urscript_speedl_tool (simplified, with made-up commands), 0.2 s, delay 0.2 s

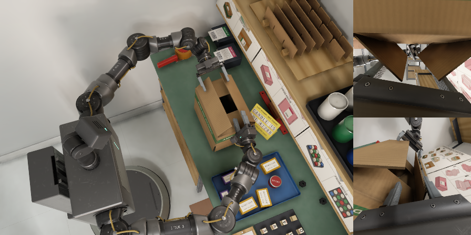R 257 1272 559, -16 13 98, 39 -90 18, 57. L 156 1246 722, 37 20 -91, 92 -20 33, 107. Base. Camera 1535, -2 91 40, 100 3 0

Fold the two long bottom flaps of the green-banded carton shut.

right: speedl(in_tool([0.011, 0.072, -0.016, 0.02, -0.01, 1.17]), a=5)
right: rq_move(105)
left: speedl(in_tool([0.009, 0.000, 0.006, -0.01, -0.01, -0.16]), a=5)
left: rq_move(12)
set_base([0.000, 0.000, 0.00])
